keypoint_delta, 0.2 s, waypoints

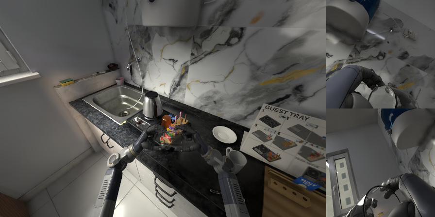R 65 419 328, -100 0 3, 2 -72 70, 78, tips 14 3 124, 23 100 126, 6 90 125, -10 43 56, -22 42 51. L 2 420 331, 100 0 -3, -2 71 -70, 57, tips 15 -10 125, 24 -83 125, 6 -82 125, -10 -42 57, -22 -41 52. Base. Camera 1473, 0 61 80, 100 0 0

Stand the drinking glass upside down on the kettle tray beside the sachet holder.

R501500500499503497499496504t500497500i500501500m500503500r500499501l501499501 L492500500500489511499509490t502475497i499513499m500511498r499499499l500500500 B500500500
